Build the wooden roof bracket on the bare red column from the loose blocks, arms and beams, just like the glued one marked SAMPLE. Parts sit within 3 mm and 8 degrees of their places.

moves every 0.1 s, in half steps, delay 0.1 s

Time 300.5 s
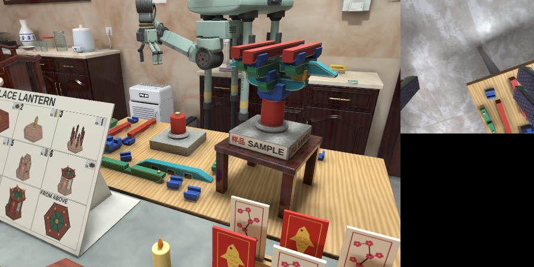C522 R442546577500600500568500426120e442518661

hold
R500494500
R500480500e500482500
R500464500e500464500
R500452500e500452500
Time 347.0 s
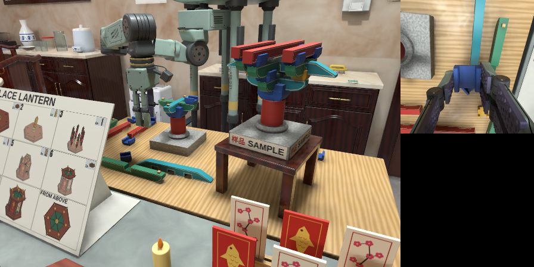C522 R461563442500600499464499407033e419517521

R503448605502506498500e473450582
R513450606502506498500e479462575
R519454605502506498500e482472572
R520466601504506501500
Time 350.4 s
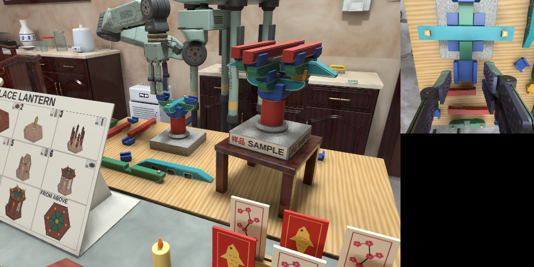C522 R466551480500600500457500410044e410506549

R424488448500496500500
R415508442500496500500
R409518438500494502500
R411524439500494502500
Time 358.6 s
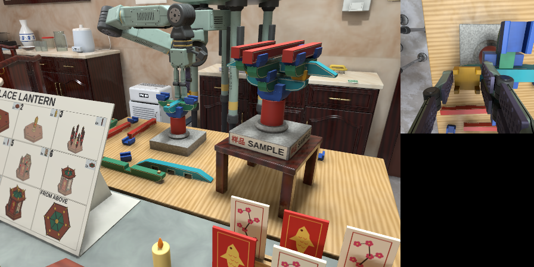C522 R486557487500600501456501410044e414501541

R500496500
R500478500
R496458499
R481438496
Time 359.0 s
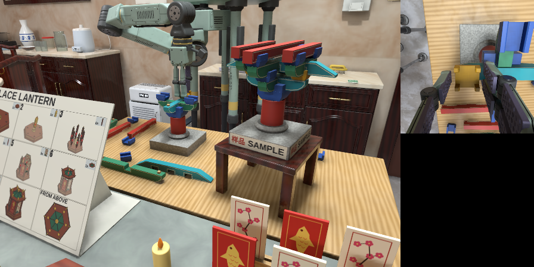C522 R486553486500600500456500410044e415499542

R459432493500500500503
R427454485500502500500
R402486480
R386514476
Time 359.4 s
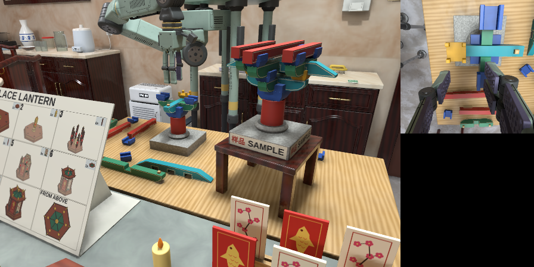C522 R473544484501600500456500410047e412500549

R388528478
R390538479
R394544478
R392548477500502502500
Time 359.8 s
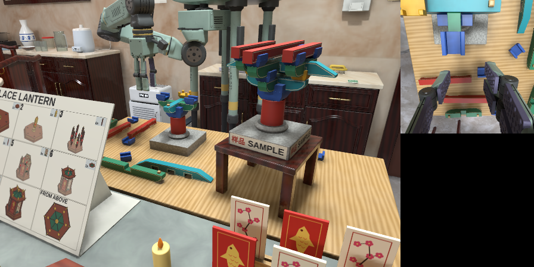C522 R453549480501600500456501410047e408506555

R392548477e490522526
R390548479e494508525
R392548477e496506518
R392548479e494520509
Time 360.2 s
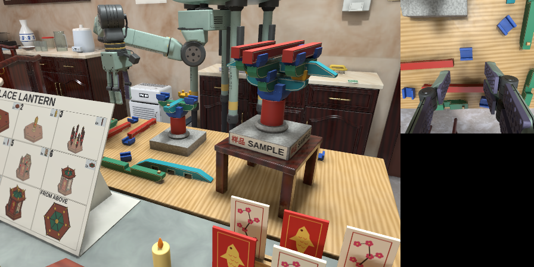C522 R431559475501600501455501411047e406512560

R394548478
R394548478500502502500
R392550477
R397552476
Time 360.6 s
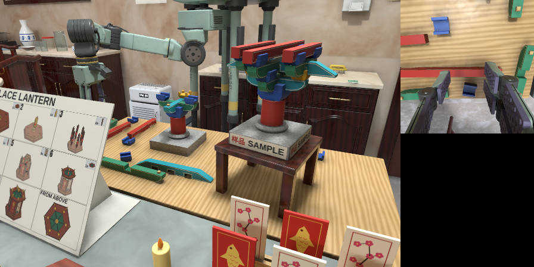C522 R410568471501600501454501411047e405517561

R398556479
R410562481
R428564483
R458560488
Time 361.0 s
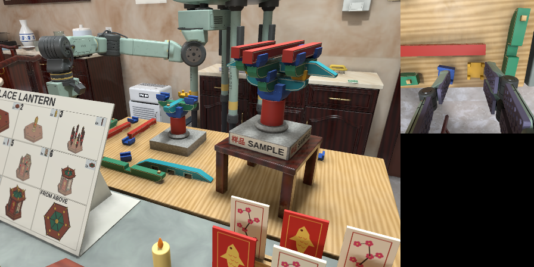C522 R389582467501600501454501411047e404525555

R481550494
R497530497
hold
R500502500
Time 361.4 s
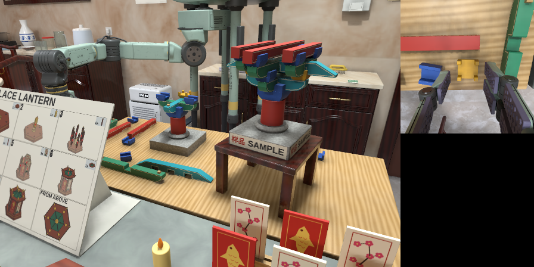C522 R386588466500600501454501411047e404528554

hold
hold
hold
R500512500500502500500
R498524500
